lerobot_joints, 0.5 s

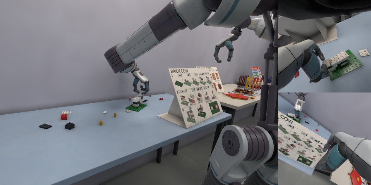R joints 84 56 -68 117 -104 79 -158, 593 -178 385, -17 -13 -98, 78 59 -22, 45, tips 21 26 153, 30 90 155, 5 91 154. L joints 51 42 -40 68 90 -98 -105, 644 364 87, 0 0 -100, 47 88 0, 5, tips 24 -40 133, 26 -76 135, 9 -54 92. Torso joints 557. Base. Camera -554 477 394, 97 -8 -24, -6 -99 9
{"right_j1.pos": 83.9, "right_j2.pos": 55.8, "right_j3.pos": -68.4, "right_j4.pos": 117.4, "right_j5.pos": -103.6, "right_j6.pos": 78.8, "right_j7.pos": -157.8, "right_grip.pos": 37, "right_thumb_x.pos": 21.0, "right_thumb_y.pos": 25.6, "right_thumb_z.pos": 153.3, "right_index_x.pos": 30.1, "right_index_y.pos": 90.3, "right_index_z.pos": 154.5, "right_middle_x.pos": 5.5, "right_middle_y.pos": 90.6, "right_middle_z.pos": 154.3, "left_j1.pos": 50.9, "left_j2.pos": 41.9, "left_j3.pos": -40.1, "left_j4.pos": 68.0, "left_j5.pos": 89.8, "left_j6.pos": -98.1, "left_j7.pos": -104.8, "left_grip.pos": 4, "left_thumb_x.pos": 24.0, "left_thumb_y.pos": -39.7, "left_thumb_z.pos": 133.0, "left_index_x.pos": 26.4, "left_index_y.pos": -76.5, "left_index_z.pos": 135.0, "left_middle_x.pos": 8.7, "left_middle_y.pos": -54.4, "left_middle_z.pos": 92.4, "t1.pos": 556.8, "forward.pos": 0.0, "left.pos": 0.0, "turn_left.pos": 0.0}

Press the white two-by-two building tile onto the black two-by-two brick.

{"right_j1.pos": 83.8, "right_j2.pos": 55.8, "right_j3.pos": -68.5, "right_j4.pos": 117.3, "right_j5.pos": -103.6, "right_j6.pos": 78.8, "right_j7.pos": -157.8, "right_grip.pos": 37, "right_thumb_x.pos": 21.3, "right_thumb_y.pos": 26.0, "right_thumb_z.pos": 153.3, "right_index_x.pos": 30.0, "right_index_y.pos": 90.1, "right_index_z.pos": 155.0, "right_middle_x.pos": 5.5, "right_middle_y.pos": 90.5, "right_middle_z.pos": 154.2, "left_j1.pos": 50.7, "left_j2.pos": 41.8, "left_j3.pos": -40.1, "left_j4.pos": 67.5, "left_j5.pos": 89.6, "left_j6.pos": -97.8, "left_j7.pos": -105.3, "left_grip.pos": 4, "left_thumb_x.pos": 24.1, "left_thumb_y.pos": -39.8, "left_thumb_z.pos": 133.0, "left_index_x.pos": 26.4, "left_index_y.pos": -76.4, "left_index_z.pos": 134.9, "left_middle_x.pos": 8.0, "left_middle_y.pos": -54.3, "left_middle_z.pos": 92.5, "t1.pos": 556.7, "forward.pos": 0.0, "left.pos": 0.0, "turn_left.pos": 0.0}
